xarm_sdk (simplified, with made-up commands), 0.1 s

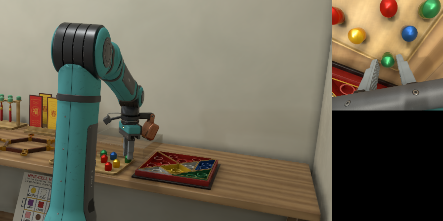R 576 240 35, 0 0 -100, 53 85 0, 34. Camera -536 -620 468, 83 53 -18, 54 -84 7
arm.set_servo_cartesian([576.3, 239.7, 35.5, 179.9, 0.1, 148.0])
arm.set_gripper_position(265)

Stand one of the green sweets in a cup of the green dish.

arm.set_servo_cartesian([576.6, 239.6, 35.3, 179.9, 0.1, 148.0])
arm.set_gripper_position(242)
